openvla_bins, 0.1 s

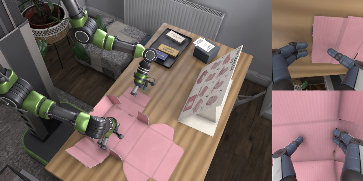R -127 234 1171, -3 60 80, -55 66 -52, 79, tips 0 -48 144, 12 48 146, -12 49 145. L 16 9 1345, -8 65 75, -55 60 -58, 47, tips 0 33 129, 12 -31 130, -12 -32 130. Base. Camera 1900, 3 -60 -80

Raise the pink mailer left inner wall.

128 128 128 128 128 128 154 128 128 128 128 128 128 128 128 128 127 131 132 128 128 128 96 128 128 128 128 128 128 128 128 128 128 128 128
